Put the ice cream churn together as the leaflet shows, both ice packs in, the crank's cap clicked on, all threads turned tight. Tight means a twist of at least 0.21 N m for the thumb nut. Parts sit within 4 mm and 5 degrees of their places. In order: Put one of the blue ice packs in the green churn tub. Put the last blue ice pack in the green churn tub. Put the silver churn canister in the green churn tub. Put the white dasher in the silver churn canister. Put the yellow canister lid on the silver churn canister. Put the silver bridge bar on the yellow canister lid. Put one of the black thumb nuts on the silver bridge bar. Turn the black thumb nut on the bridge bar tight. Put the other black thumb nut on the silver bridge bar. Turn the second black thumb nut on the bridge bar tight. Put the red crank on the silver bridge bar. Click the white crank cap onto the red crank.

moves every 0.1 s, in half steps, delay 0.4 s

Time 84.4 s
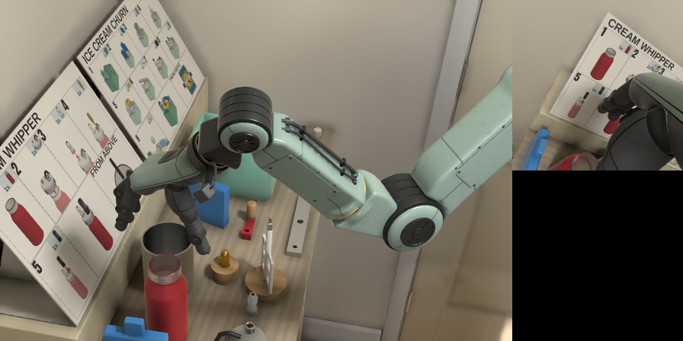C537 R471687455500600500408500540115t519487648i527625649m505626650r484626645e565683466

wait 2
Ri501500500m501500500r500488501
Ri502500500m502500500r500451492
Ri503500500m502500500r502430465
Rm502500500r503440438
Rr504471444
Rr501494469
hold
Rr500500498
R495500498500490500500
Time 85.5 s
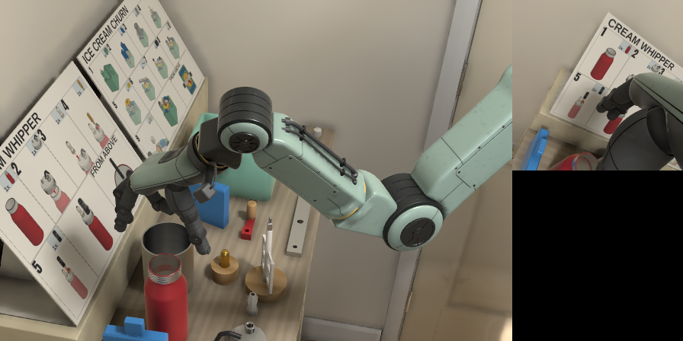C537 R471687455500600500408500540115t519487647i530625649m508626650r487550598e565683466

R488500495500474500500i500499500
R483500493500466500500t500504501i500494501m500496500
R479500490500464500500t500507501i500491501m500493500
R479500490498464501500t500510501i500489500m500490500
R479500490498464501500t500510500i500489500m500489500
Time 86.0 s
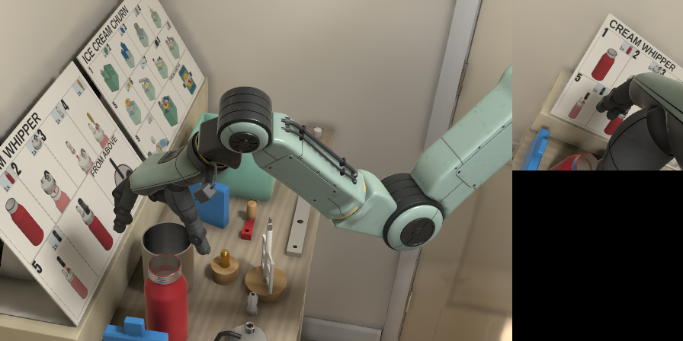C537 R470687454500600500406500534115t519487647i530625649m508626650r487548580e565683467

R478508491498464501500t500510500i500490500m500489500
R477526490498464501500t500510500i500490500m500489500
R482534491498464501500t500511500i500489500m500489500
R489528497498464501500t500512500i500489500m500489500
R495518498500464500500t500511500i500489500m500489500
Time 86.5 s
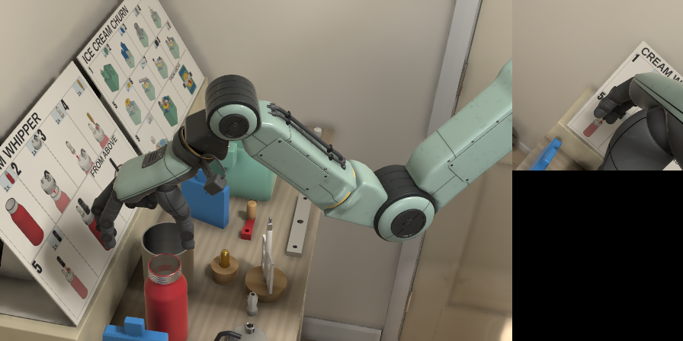C537 R465687452500600500400500500094t520499649i530610650m508613650r487548580e562681471

R497514499500464500500t500510500i500489500m500489500
R499512498498464501500t500510500i500489500m500489500
R498514501498464501500t500509500i500489500m500489500
R497514499498464501500t500509500i500495500m500489500
R497514499498464501500t500510500i500495500m500495500
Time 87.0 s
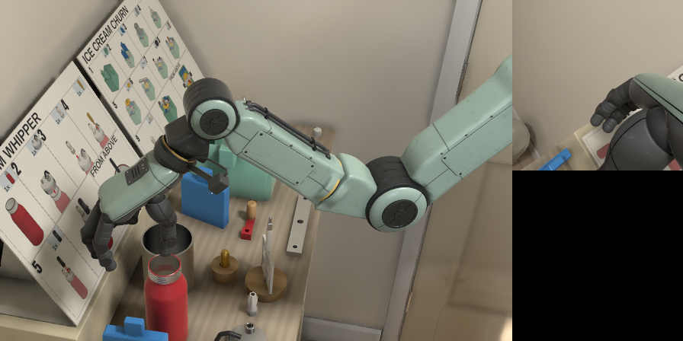C537 R461694450501600501406501465060t520516649i530593650m508596650r487548580e560680476

R497514499500464500500t500503500m500496500
R497516499500464500500t500504500
R497516499500464500500t500502499i500498499m500497499
R497518499499464498500t500509498i500496499m500495499r500500497
R497518499497464499500t499500500i501500500m501500500r500500499
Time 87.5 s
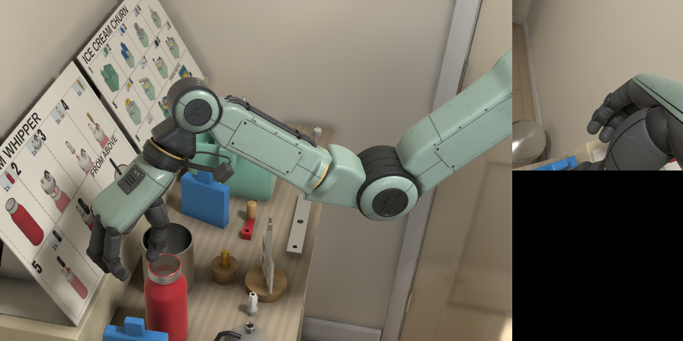C537 R460698450500600500424500435033t520530649i530581650m508582650r487548580e557677480

R495518498498464501500t500503500i500499500m500499500
R496518500500464500500t500497501i500502501m500502501r500500502
R497518499500464500500i500502500r500500501
R496518497500464500500
R496520497500464500500m500501500
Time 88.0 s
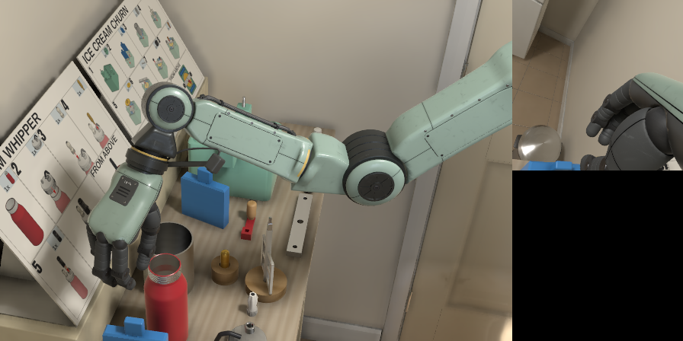C537 R459703449500600500451500413025t519534648i531578650m508578649r487548578e551671482

R497514499500474500500
hold
R500500500500498500500
hold
hold
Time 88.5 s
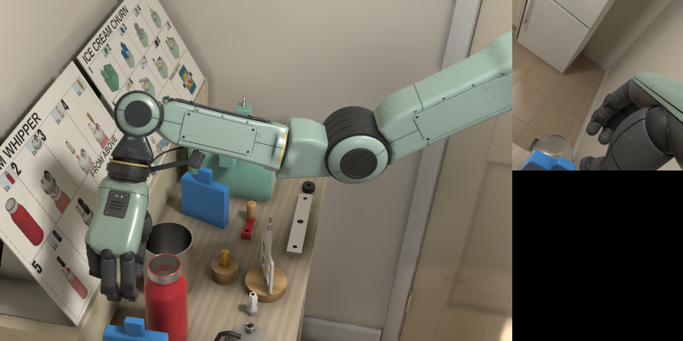C537 R458709449500600500484500401028t519533649i531580650m508579650r487548580e543660483

R500514500
R501538502
R501558502
R498568501m500499500
R498562501499500503500t500504500i500497500m500496500
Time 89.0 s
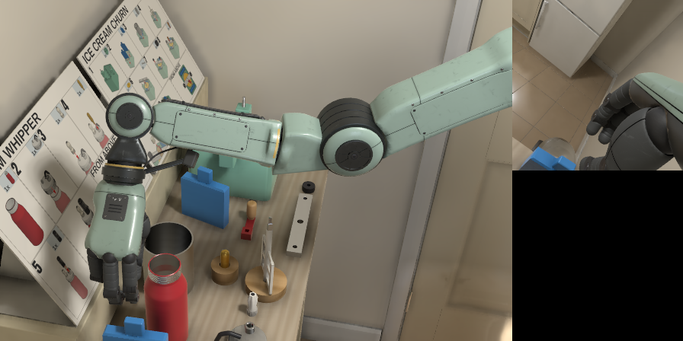C537 R458709449500600500486500401028t519533649i531580650m508580650r487548580e543659483

R500548500t500505500i500496500m500495500
R500538500i500496500
R500534500t500501500i499500500m500499500
R500524500t500507498i499497499m500496498r500500498
Rt500501500i500499500m500499500r499500500
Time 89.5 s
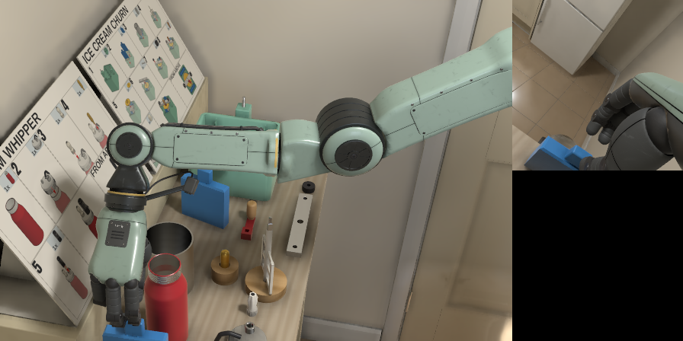C537 R458725449500600500486500401025t520534649i531578650m508578650r487548580e543659483

Rt500502500m500498500r500501500
Rt501507498i500497499m500497499r500501498
Rt502519494i499491497m499491496r500500496
Rt503525490i498488496m499488494r500500496
Rt502522492m499488495r500500497
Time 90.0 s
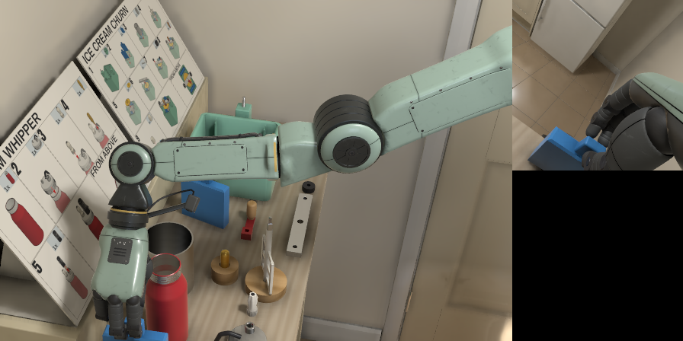C537 R458731449499600500486500401015t520540648i530575649m508573649r486548579e542658483

Rr500500497
Rr500500497
Ri499490497r500501497
Rr500501497
hold
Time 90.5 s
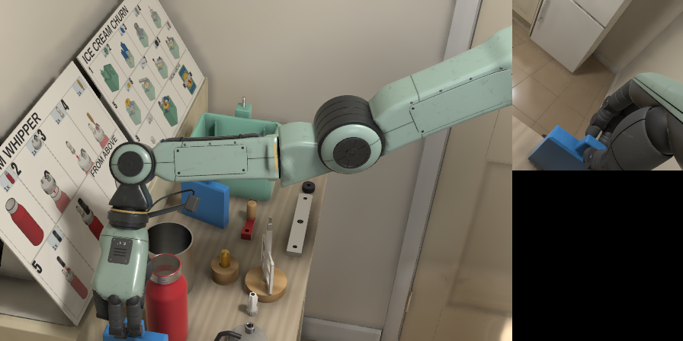C537 R458731449499600500486500401009t520544647i530572649m508571649r486549574e542658483

R500494500r500501497
R500468500500504500500
R500442500500508500500
R501424502500512500500r500501499
R503418501500516500500
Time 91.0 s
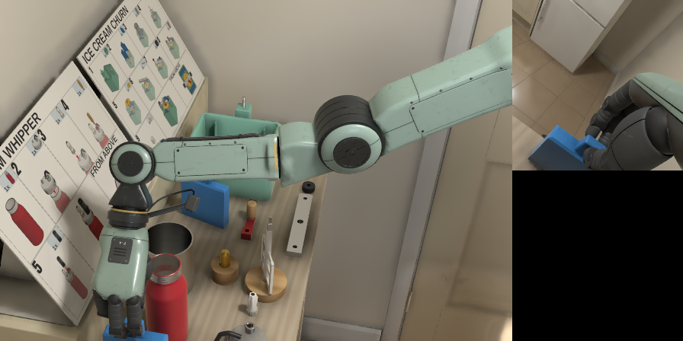C537 R458731449499600500486500401008t520544647i530572649m508571649r486550570e542658483

R500410500500520500500
R500402500499522498500
R500396504499524498500
R503396514501526497500
R506402533502528499500
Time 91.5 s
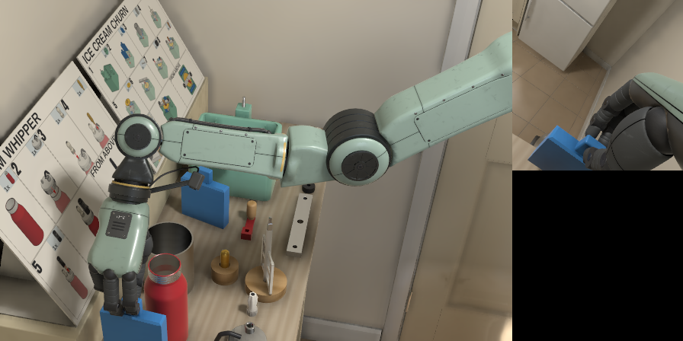C537 R458714449499600500475500403008t520544647i530572649m508571649r486552568e547666483

R509414556500530500500
R513436577499530498500t501520492i499489496
R515462594499528498500
R515482603500526500500
R514494605502524499500
